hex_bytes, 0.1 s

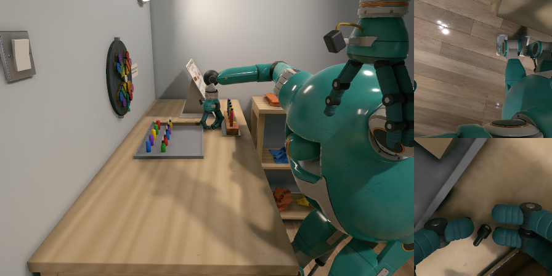R 23 440 1299, 1 100 1, 74 -1 68, 15, tips 0 -16 130, 12 15 131, -12 16 131. L 238 132 433, 0 100 0, -25 0 97, 126, tips 0 75 145, 12 -74 147, -12 -74 147. Base. Camera 441, 0 35 94, 100 0 0

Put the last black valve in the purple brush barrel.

800800800800800800F478008008008007F48008007F4800800800800800800800000800800800800800800800800800800800800
